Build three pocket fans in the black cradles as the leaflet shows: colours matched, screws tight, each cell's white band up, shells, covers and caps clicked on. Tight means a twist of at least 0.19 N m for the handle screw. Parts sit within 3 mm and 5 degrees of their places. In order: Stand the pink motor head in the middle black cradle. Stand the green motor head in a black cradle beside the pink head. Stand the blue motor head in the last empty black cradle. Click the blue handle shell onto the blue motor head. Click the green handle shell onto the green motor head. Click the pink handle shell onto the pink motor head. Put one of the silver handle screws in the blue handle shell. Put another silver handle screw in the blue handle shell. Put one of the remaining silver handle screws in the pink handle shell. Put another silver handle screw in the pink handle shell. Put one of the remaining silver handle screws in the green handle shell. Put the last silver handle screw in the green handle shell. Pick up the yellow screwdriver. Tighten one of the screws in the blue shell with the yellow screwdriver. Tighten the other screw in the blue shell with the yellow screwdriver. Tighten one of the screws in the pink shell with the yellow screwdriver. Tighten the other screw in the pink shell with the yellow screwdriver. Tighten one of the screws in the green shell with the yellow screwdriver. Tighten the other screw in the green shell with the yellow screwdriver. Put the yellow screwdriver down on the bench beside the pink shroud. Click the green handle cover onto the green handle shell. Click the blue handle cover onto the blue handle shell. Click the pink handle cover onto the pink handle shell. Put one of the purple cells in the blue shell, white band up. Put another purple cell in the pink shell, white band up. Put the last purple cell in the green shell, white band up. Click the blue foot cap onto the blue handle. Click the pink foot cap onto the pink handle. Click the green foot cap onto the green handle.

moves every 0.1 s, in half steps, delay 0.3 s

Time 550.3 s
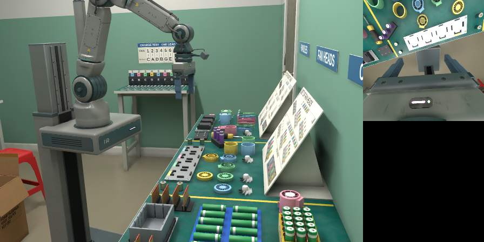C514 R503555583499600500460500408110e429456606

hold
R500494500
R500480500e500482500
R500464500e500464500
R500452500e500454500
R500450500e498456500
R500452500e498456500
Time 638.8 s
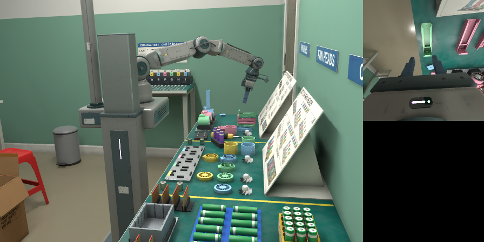C514 R591599748474596505481500402046e527518716

hold
R500500502
hold
R500502500
R496518501
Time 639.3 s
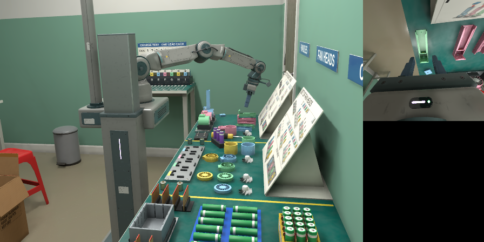C514 R591602747473596504481499402046e527521716

R492538499
R490550501
R488550502
R488542502
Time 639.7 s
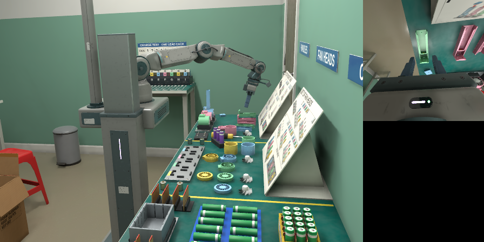C514 R591605747474596504481499402046e527522716

R490532501
R496518501
hold
R500500502
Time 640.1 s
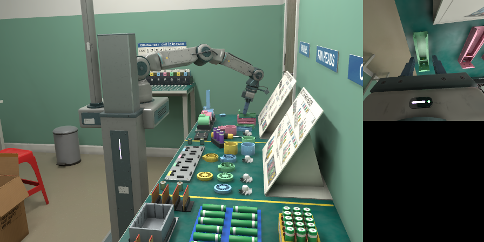C514 R588614747473596504481499402046e527525717

hold
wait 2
R500500498500500500460
R500500500500500500460
R500500500500500500470
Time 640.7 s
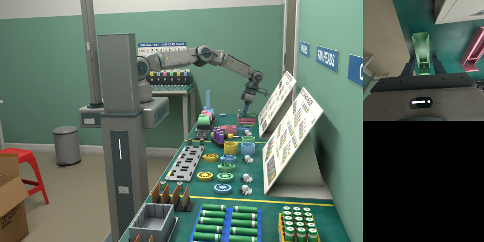C514 R588616747474596504481499402046e527526717

hold
R500492500
R500478500
R500462500
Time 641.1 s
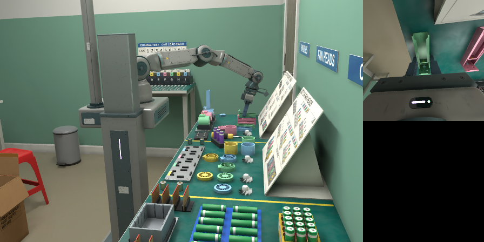C514 R588616747474596504481499402030e527526717

R500452500
R500448500
R500452500
R498466498
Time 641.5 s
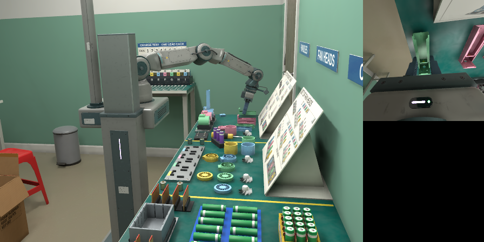C514 R588610747474596505481499402030e526521717

R498484498
hold
hold
R500478500
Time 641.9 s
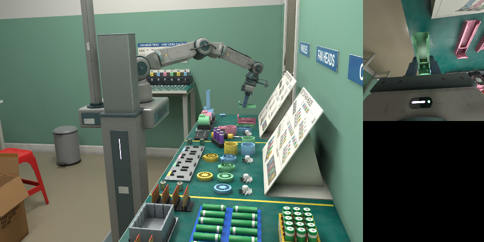C514 R588602747474596504481499402030e525515717

R500456500
R500444500
R500448500
R500452500
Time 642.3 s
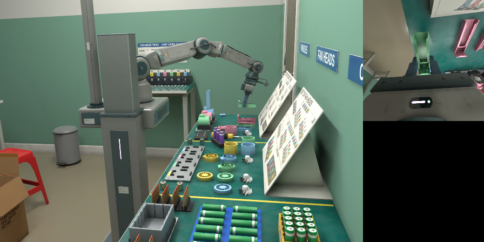C514 R588599747474596504481499402030e525513717

R500462500
R500478500
hold
hold
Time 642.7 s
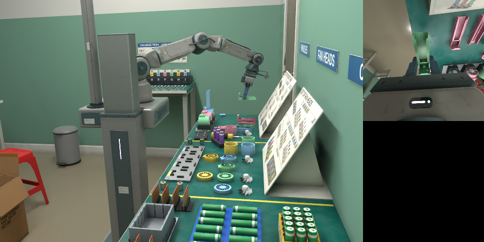C514 R588589747474596504481499402030e524507717

hold
B499500500
B492500500
B479500500
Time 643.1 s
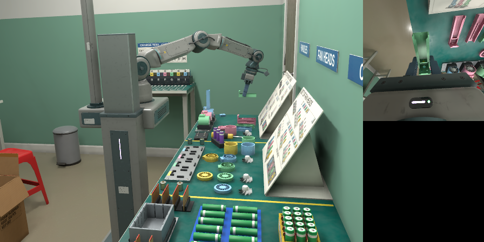C514 R588587747473596504480499402030e524507716

B464500500
B452500500
B443500500
B439500500
